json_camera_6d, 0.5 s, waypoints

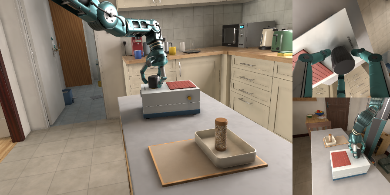R 39 -78 996, -9 85 52, -56 -47 68, 62, tips 0 -40 153, 34 20 152, -34 19 152. Base. Camera 1178, -8 -95 -29
{"arm": {"position": [0.039, -0.078, 0.996], "rotation": [-0.826, 0.228, -0.515, -0.557, -0.472, 0.683], "gripper": 0.062, "thumb": [0.000, -0.040, 0.153], "index": [0.034, 0.020, 0.152], "middle": [-0.034, 0.019, 0.152]}, "base": [0.000, 0.000, 0.000]}

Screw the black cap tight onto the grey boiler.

{"arm": {"position": [0.038, -0.078, 0.998], "rotation": [0.157, 0.280, -0.947, -0.964, -0.164, -0.208], "gripper": 0.062, "thumb": [0.000, -0.040, 0.153], "index": [0.034, 0.020, 0.152], "middle": [-0.034, 0.020, 0.152]}, "base": [0.000, 0.000, 0.000]}
